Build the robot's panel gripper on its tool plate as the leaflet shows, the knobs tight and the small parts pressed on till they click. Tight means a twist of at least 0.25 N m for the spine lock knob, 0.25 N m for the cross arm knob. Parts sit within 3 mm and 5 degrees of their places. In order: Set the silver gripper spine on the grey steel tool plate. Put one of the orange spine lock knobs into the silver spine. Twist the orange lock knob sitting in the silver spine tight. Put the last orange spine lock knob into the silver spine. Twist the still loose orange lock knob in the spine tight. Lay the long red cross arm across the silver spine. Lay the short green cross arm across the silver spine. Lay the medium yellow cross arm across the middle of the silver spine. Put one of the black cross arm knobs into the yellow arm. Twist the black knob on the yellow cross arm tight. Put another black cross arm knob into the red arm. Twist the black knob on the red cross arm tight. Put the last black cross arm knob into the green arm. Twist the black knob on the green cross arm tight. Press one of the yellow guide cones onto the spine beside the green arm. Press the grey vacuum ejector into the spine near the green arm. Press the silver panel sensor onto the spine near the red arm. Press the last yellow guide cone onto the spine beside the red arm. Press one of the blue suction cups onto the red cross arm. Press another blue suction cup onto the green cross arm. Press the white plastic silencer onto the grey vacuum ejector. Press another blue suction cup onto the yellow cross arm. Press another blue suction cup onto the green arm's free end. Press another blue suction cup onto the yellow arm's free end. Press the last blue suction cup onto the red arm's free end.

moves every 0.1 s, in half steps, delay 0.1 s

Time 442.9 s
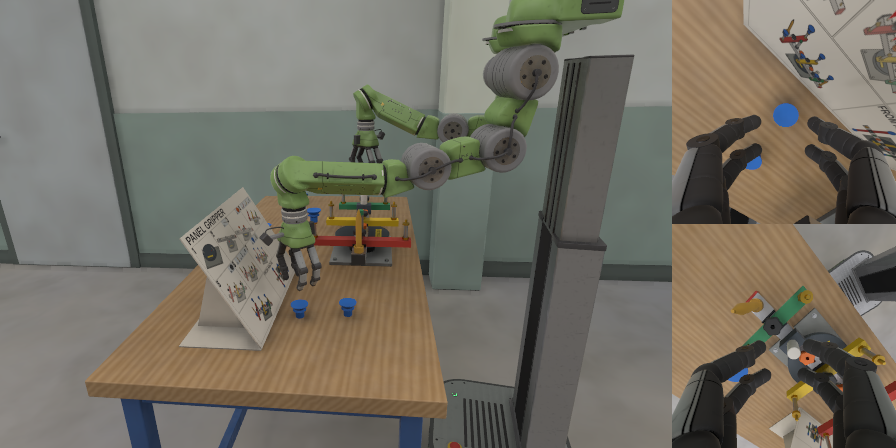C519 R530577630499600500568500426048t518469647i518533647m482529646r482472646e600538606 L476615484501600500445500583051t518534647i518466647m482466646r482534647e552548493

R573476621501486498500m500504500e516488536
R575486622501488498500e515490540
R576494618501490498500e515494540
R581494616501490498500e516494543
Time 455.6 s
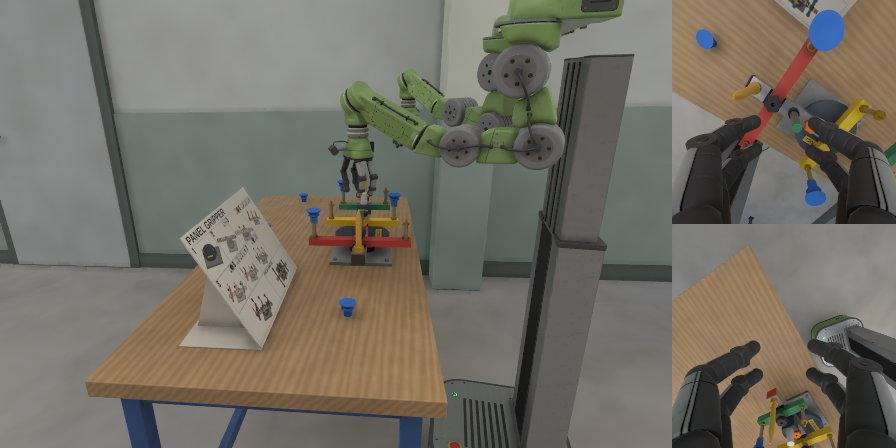C519 R575567694500600500582499443052t518466647i518534647m482534646r482466647e610529631 L513575542500600501450500587052t519534647i518466646m482466647r482534646e579540510

L473528364497466501500
L480548368498466499500
L488568377498464499500
L492582384498466499500e513548471
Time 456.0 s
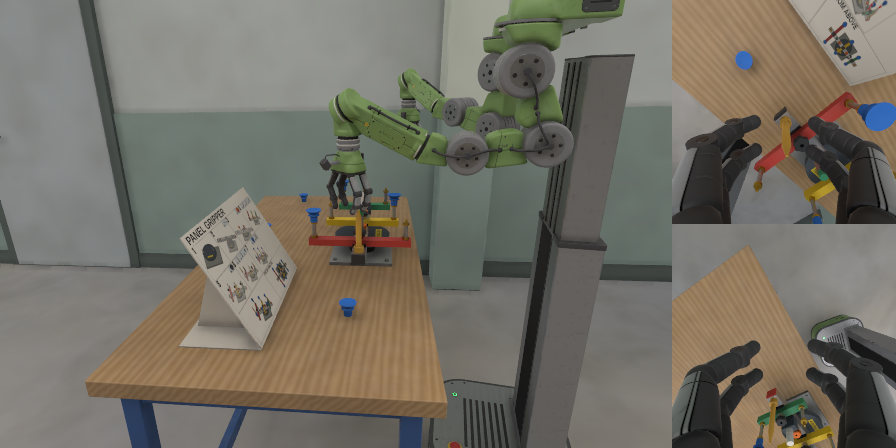C519 R575567694500600500582499443052t518466647i518534647m482534646r482466647e610529631 L508581518500600500433500575052t519534647i518466646m482466647r482534646e579544504

L496592392497466501500
L499598397499468502500
L499598410499470502500
L501598425499476502500
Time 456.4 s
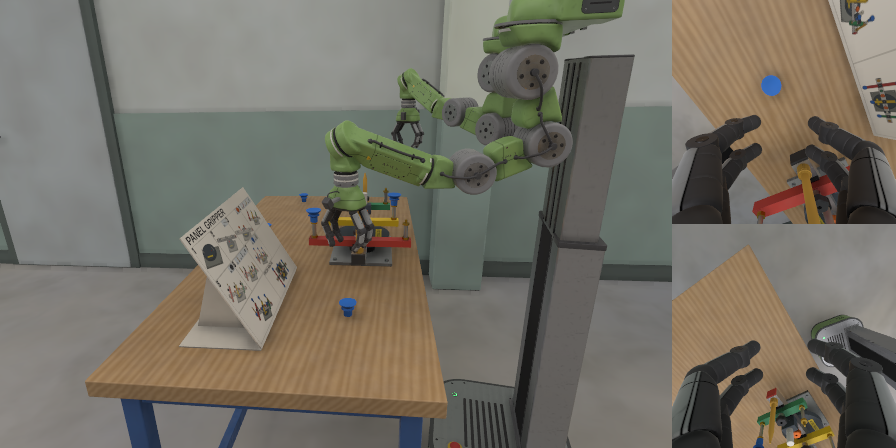C519 R575567694500600500582499443052t518466647i518534647m482534646r482466647e610529631 L506601493501600501416500555052t519534647i518466646m482466647r482534646e581557497

L502582448497482501500
L500558473
L501532490
L501514498
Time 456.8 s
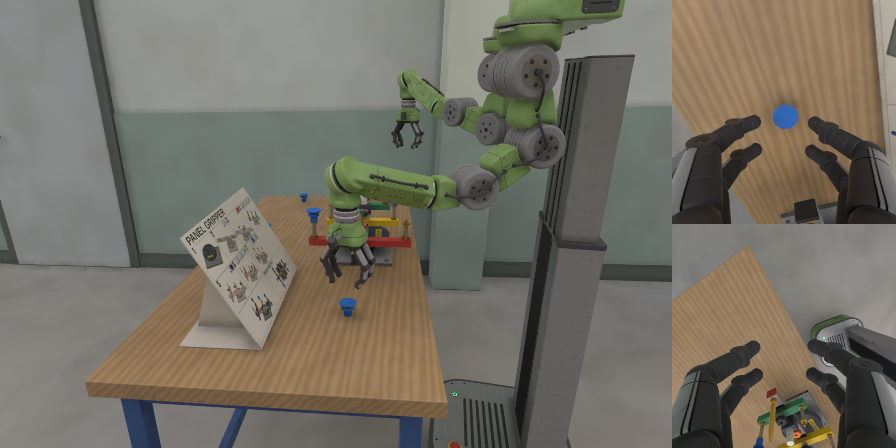C519 R575567694500600500582499443052t518466647i518534647m482534646r482466647e610529631 L506616484501600500411501546052t519534647i518466646m482466647r482534646e582562495

L502502501499498502500
hold
L503500499
hold
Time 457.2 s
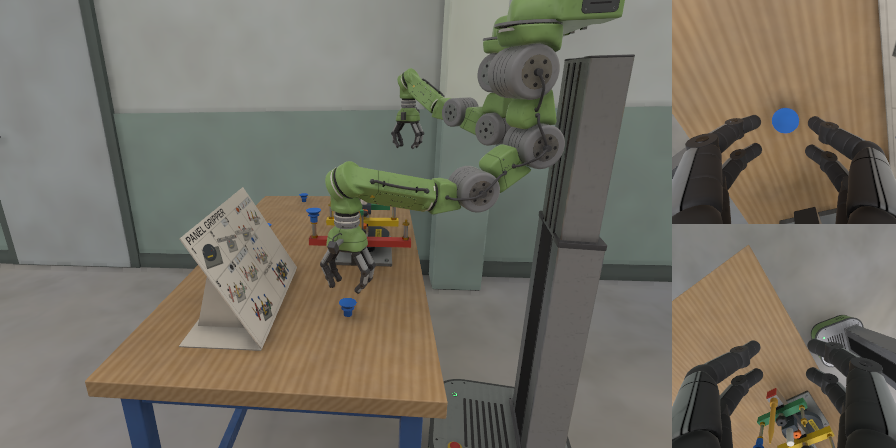C519 R575567694500600500582499443052t518466647i518534647m482534646r482466647e610529631 L506617484500600500411501545052t519534647i518466646m482466647r482534646e582563495

L501510498
L500524500
L499546502501502503500
L499566502
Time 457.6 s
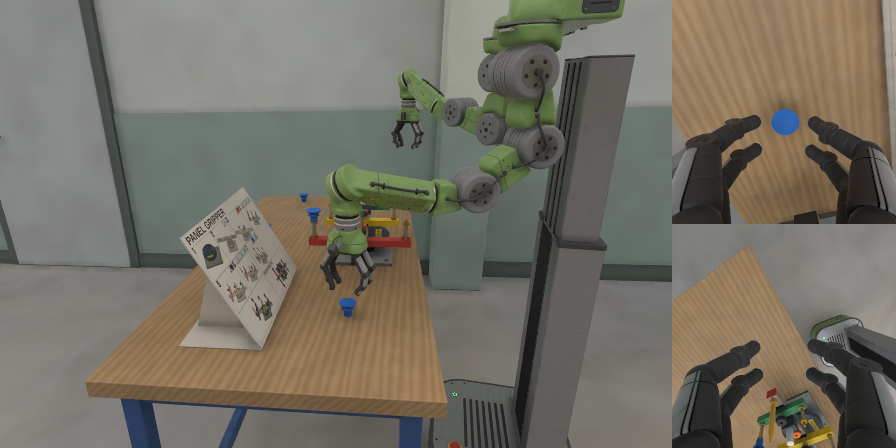C519 R575567694500600500582499443052t518466647i518534647m482534646r482466647e610529631 L506621484500600500411500545052t519534647i518466646m482466647r482534646e582564495

L501564503
L502546501500500500500
L503526499
hold
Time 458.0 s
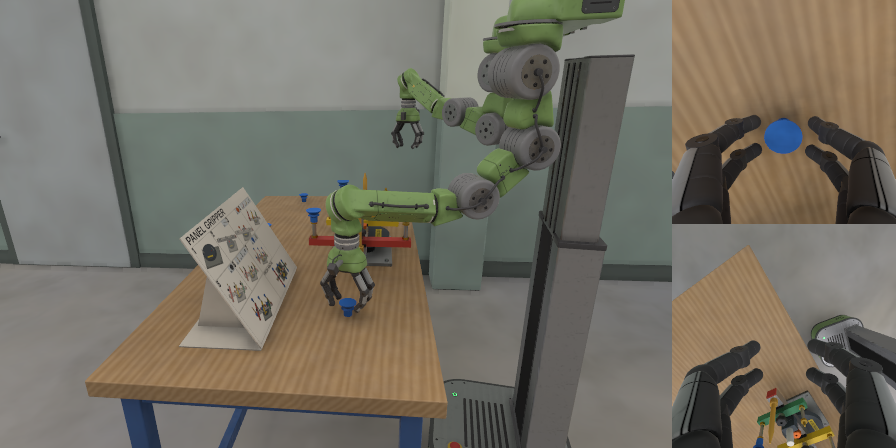C519 R575567694500600500582499443052t518466647i518534647m482534646r482466647e610529631 L506631485500600500411500546052t519534647i518466646m482466647r482534646e582567495

hold
hold
hold
hold
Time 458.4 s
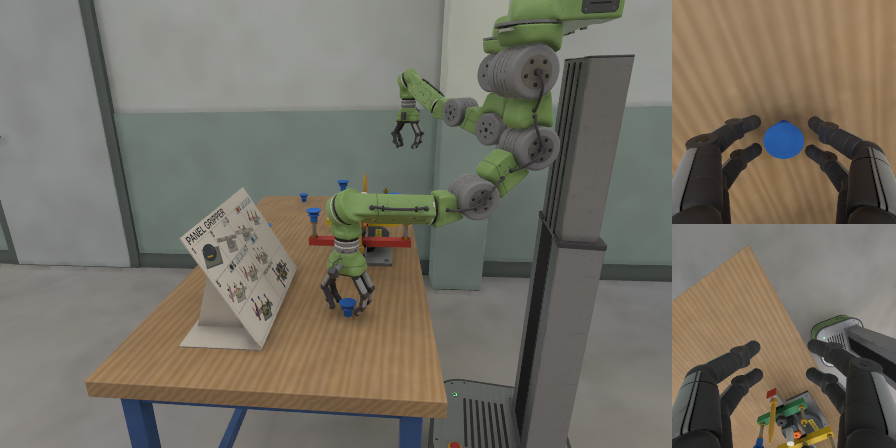C519 R575567694500600500582499443052t518466647i518534647m482534646r482466647e610529631 L506633485500600500411500546052t519534647i518466646m482466647r482534646e582567496

L500500500
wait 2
L503500499
hold
Lt500497500i500503500m500504500r500497500
Lt500491500i500509500m500509500r500492500
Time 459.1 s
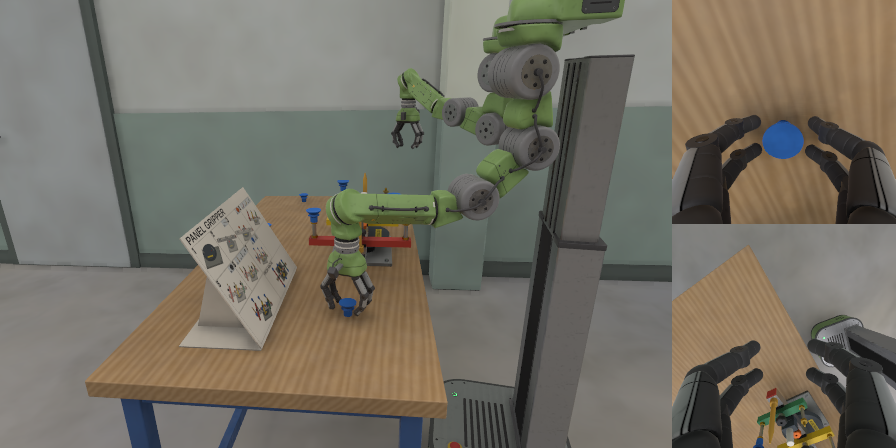C519 R575567694500600500582499443052t518466647i518534647m482534646r482466647e610529631 L506633485500600500411500546052t519534647i518466646m482466647r482534646e582568496

Lt500488500i500512500m500512500r500488500
Lt500488500i500512500m500512500r500489500
Lt500488500i500512500m500512500r500489500
Lt500498500i500504500m500502499r500495500
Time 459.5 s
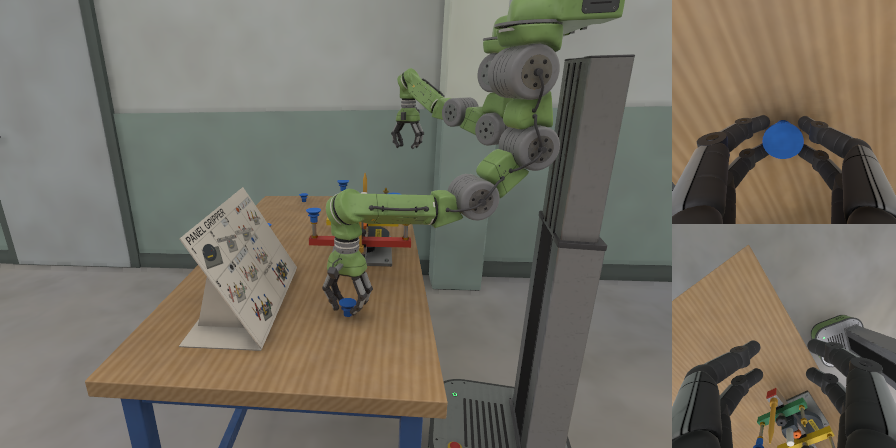C519 R575567694500600500582499443052t518466647i518534647m482534646r482466647e610529631 L506633485500600500411500546024t519519647i518479647m482480647r482522646e582568496

Lt500492497i500512496m500513496r500488497
Lt500497500i500502500m500503500r500499500
Li500503501m500503501r500497501
Lt500497499i500505499m500504499r500495499
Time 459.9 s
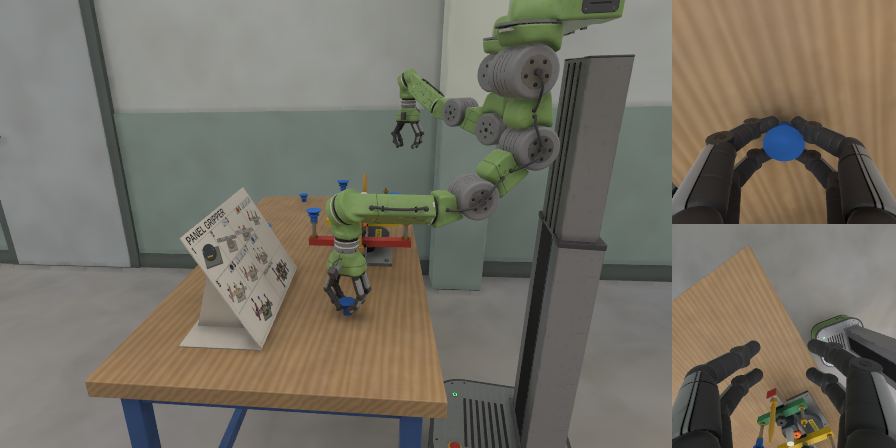C519 R575567694500600500582499443052t518466647i518534647m482534646r482466647e610529631 L506633485500600500411500546014t519515646i518485646m482485646r482516646e582568496

Lt500488494i500520491m500520491r500480491
Lt500482490i500527484m500528484r500472484
Lt500486494i500520490m500521490r500480490
Lt499489496i500515494m500516493r500485494
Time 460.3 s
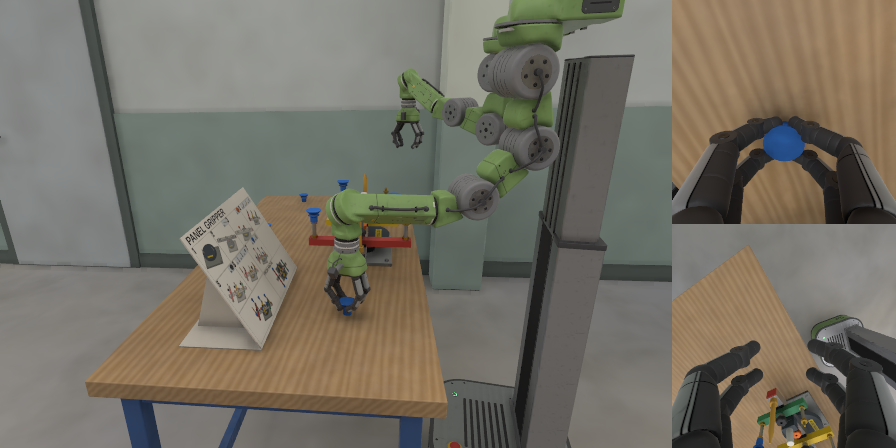C519 R575567694500600500582499443052t518466647i518534647m482534646r482466647e610529631 L506633485500600500411500546004t519511644i518491643m482489644r482509643e582568496

Lt499492498i500511497m500512495r500489497
hold
Lt499493497i500510496m500512495r500490497
L503496499t499494498i500508498m500509497r500492498
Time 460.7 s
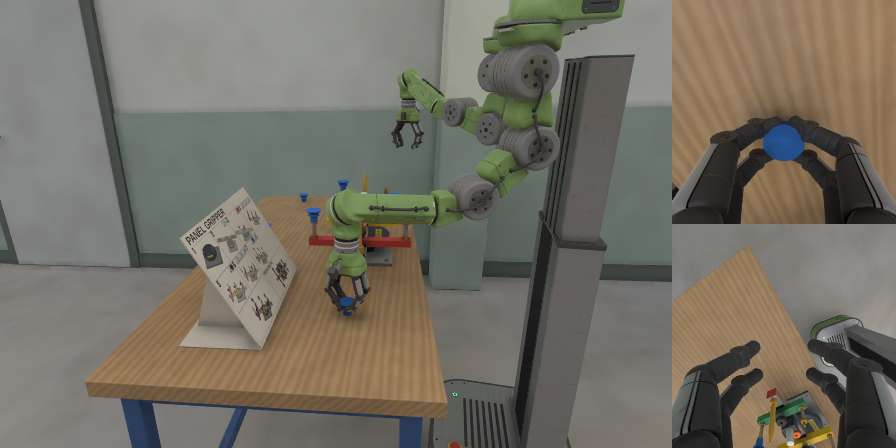C519 R575567694500600500582499443052t518466647i518534647m482534646r482466647e610529631 L506633485500600500411500546005t519512645i518491644m482489645r482510644e582568496

L503482499t499495498i500506498m500507497r500494498
L502464501t499496499i500505499m500506498r500495499
L497436510500504500500t499496498i500504499m500506498r500496499
L492414525500510500500t499497498i500503499m500505498r500497499
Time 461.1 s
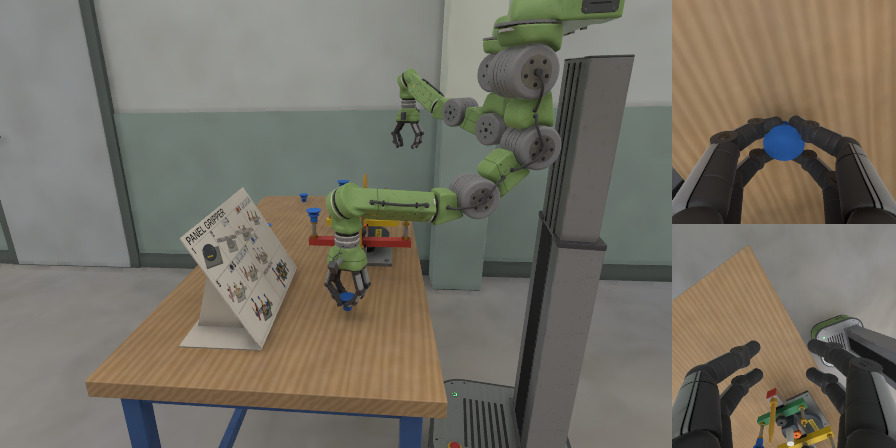C519 R575567694500600500582499443052t518466647i518534647m482534646r482466647e610529631 L506628485500600500411500546006t519513646i518491644m482488645r482510644e583567496

L486400552500518500500t499496498
L481400576500526500500r500496499
L479406594501534498500t499493497i500507498m500509496r500493497
L478412604501536498500t499492497i500509498m500511496r500491497
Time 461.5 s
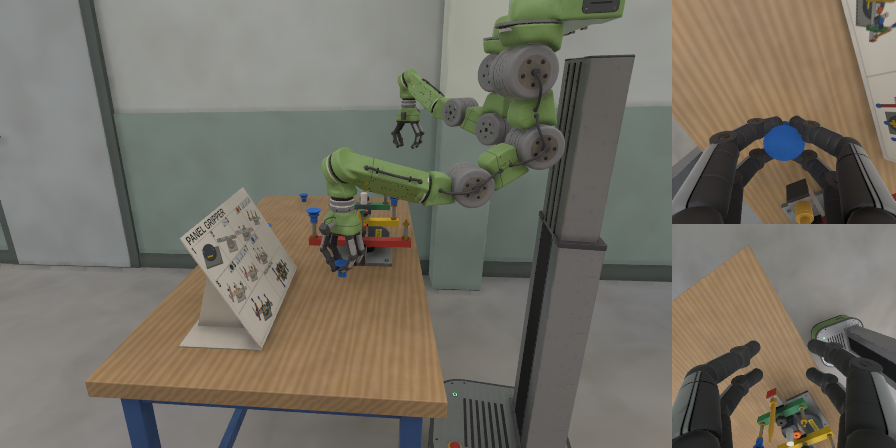C519 R575567694500600500582499443052t518466647i518534647m482534646r482466647e610529631 L503609497499600500418499558007t519513645i518490644m482488645r482510644e580561498

L478416610501538498500i500509497m500511495
L484422612501538498500r500490497
L493428615502538501500
L503434618502538501500t499494498i500505499m500508497r500494498
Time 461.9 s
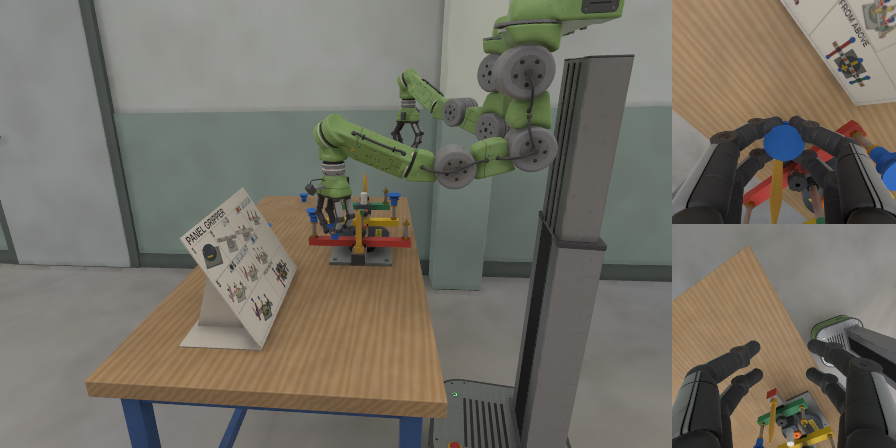C519 R575567694501600500582499443052t518466647i518534647m482534646r482466647e610529631 L498591523500600499439500580006t519513645i518491644m482489645r482510644e571548506

L519444621502536501500t499496498i500504499m500506497r500496498
L535452622503534499500t499495498r500495498
L551464619503530499500i500505499m500507497r500494498
Re497502501 L558470617502526501500t499494498i500506499m500508497r500493498e514468542
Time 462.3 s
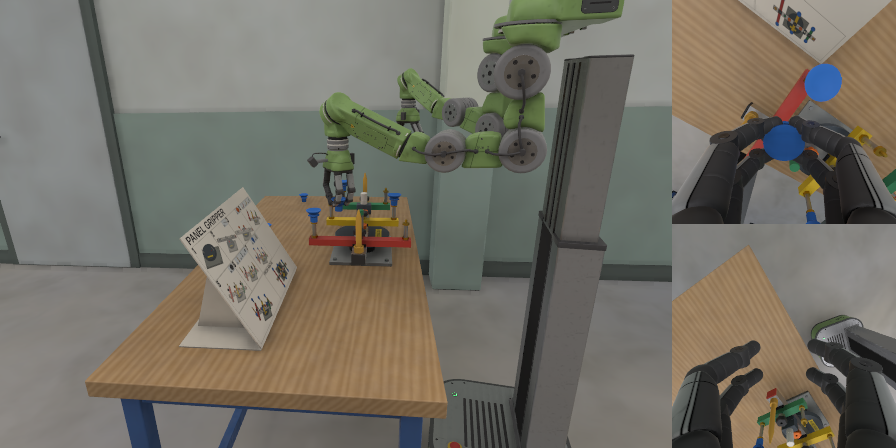C519 R575567694500600500582499443052t518466647i518534647m482534646r482466647e610529631 L503581545500600500458500591006t519513646i518490644m482488645r482510644e570543513

L564476618502522501500t499493497i500508498m500510496r500491497
L564480618503520499500
L564486618503516499500i500507498r500492498
L564486618502516501500m500509496
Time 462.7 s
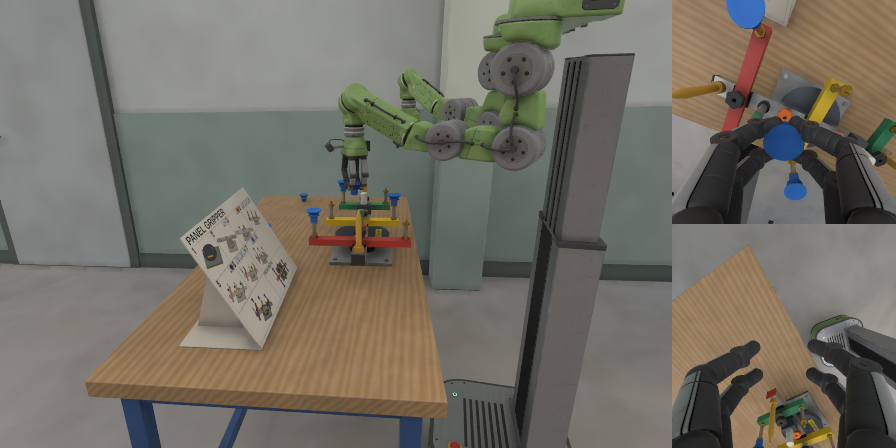C519 R575567694500600500582499443052t518466647i518534647m482534646r482466647e610530631 L516577570500600500473500596006t519513646i518490644m482488645r482510644e573537523

L563488620502516501500
L564490618503514499500t499494497i500506498m500508496r500493497
L564492618503514499500m500508497r500494498
L564494616502514501500
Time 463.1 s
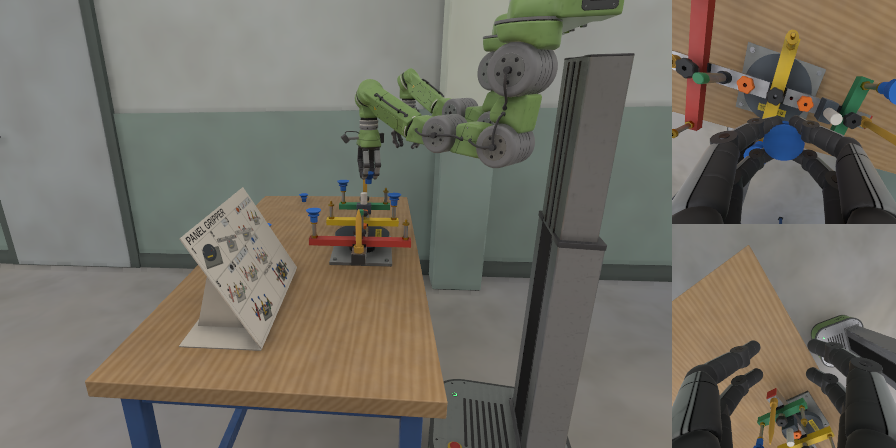C519 R575567694500600500582499443052t518466647i518534647m482534646r482466647e610530631 L529575595500600499483501599006t519513645i518490644m482488645r482510644e574535536

Re499502502 L562500616502516501500r500493498e508478576
L558508608502514501500t500493497i500508497m500511495r500491497
L552520596503512499500t500492497i500509497
L542530574504508501500r500490496
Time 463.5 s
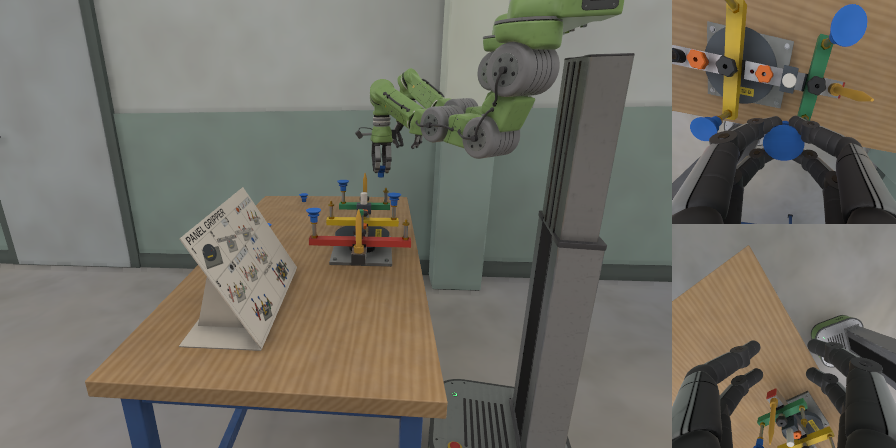C519 R575567694500600500582499443052t518466647i518534647m482534646r482466647e610530631 L541576619500600498494502600006t519512645i518490644m482489645r482510644e576531551

L526540546504506501500
L512544523t499493497
L503536505i500508498m500510496r500491497
L499524497
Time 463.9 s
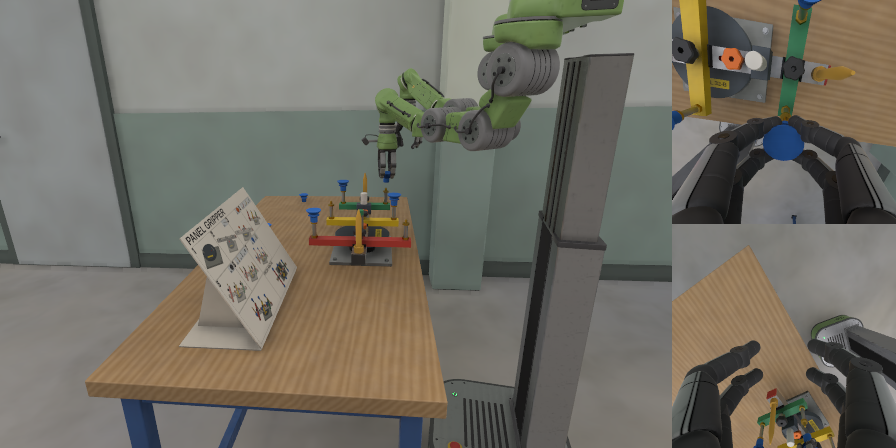C519 R575567694500600500582499443052t518466647i518534647m482534646r482466647e610530630 L546584629500600499498501600006t520512645i518490644m482489645r482510644e578532559

L499512496t499496498i500506499m500507497r500494498
Lt499497499i500503500m500505498r500496499
L501498496502500501500r500497499
L501498496t499497499m500504498
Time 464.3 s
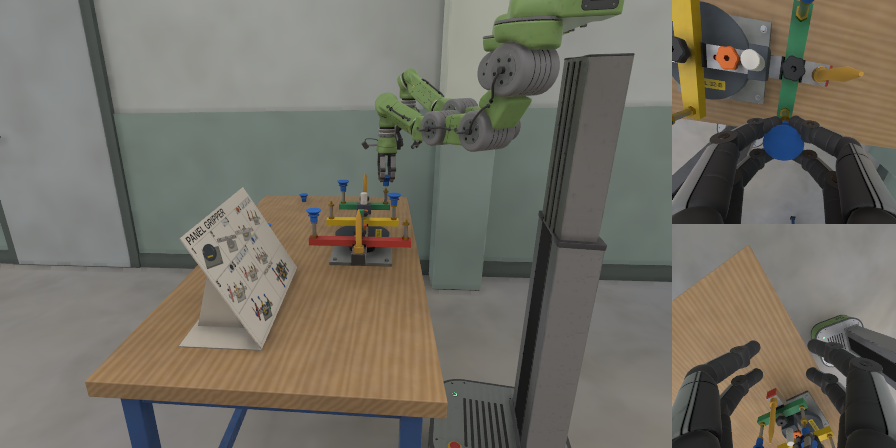C519 R575567694500600500582499443052t518466647i518534647m482534646r482466647e610530630 L546586629500600500498500600006t519512645i518490644m482489645r482510644e578534559

hold
hold
Lm500503499
hold
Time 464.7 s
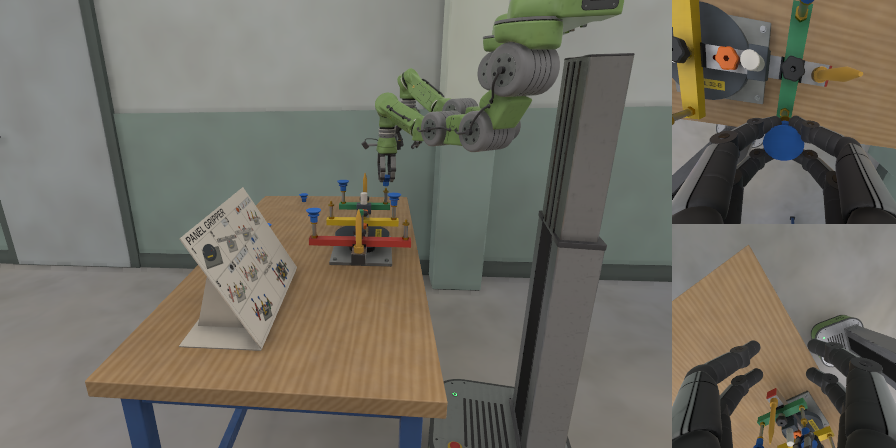C519 R575567694500600500582499443052t518466647i518534647m482534646r482466647e610530631 L546586629500600500498500600007t519512645i518489645m482489645r482510644e578534558

L502498494t499498499
hold
hold
hold
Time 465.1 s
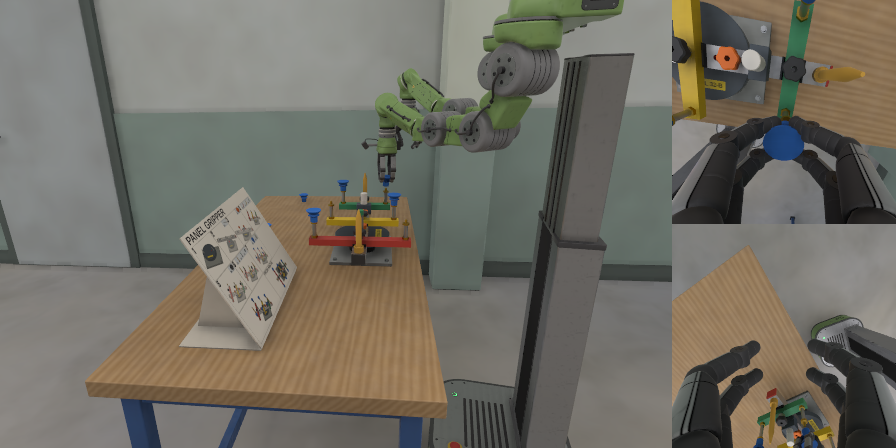C519 R575567694500600500582499443052t518466647i518534647m482534646r482466647e610530631 L546587628500600500498500600007t519512645i518489645m482489645r482511644e578535558

hold
L503502499
L503508499
L503510497
L503510497t500497499i500505498m500504498
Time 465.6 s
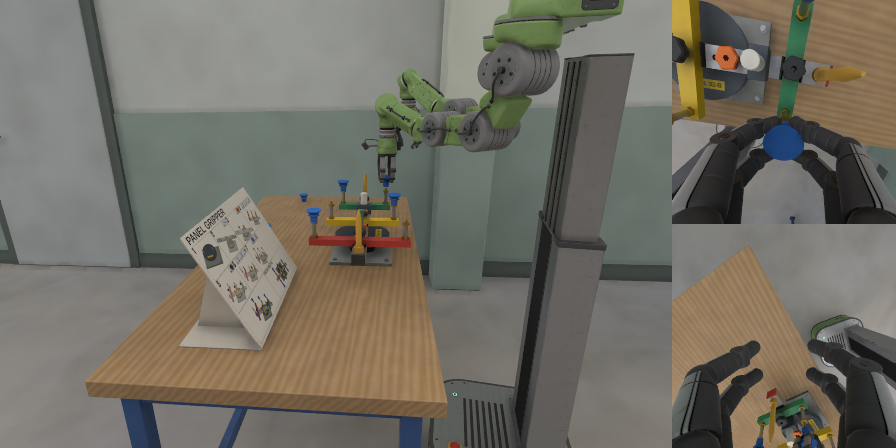C519 R575567694500600500582499443052t518466647i518534647m482534646r482466647e610530631 L546588629500600500498500600007t519513645i518489645m482489645r482510644e578535558

L503510497
L501510496
L501510496500500500500
L501512496r500495498
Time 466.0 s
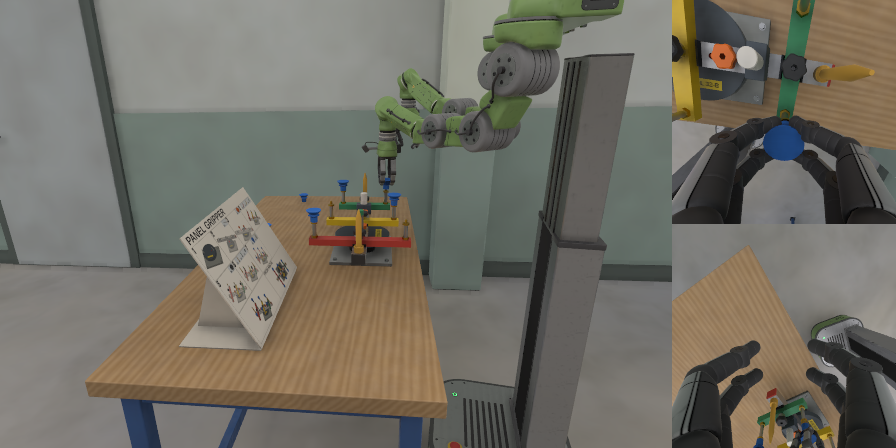C519 R575567694500600500582499443052t518466647i518534647m482534646r482466647e610530631 L546590629500600500498500600007t519512645i518489645m482489645r482511644e578536558

L501512496i500506498
L502510494
L502512494t499495498i500507497m500506498r500493498
L502514494t499493497i500509496m500507497r500491497
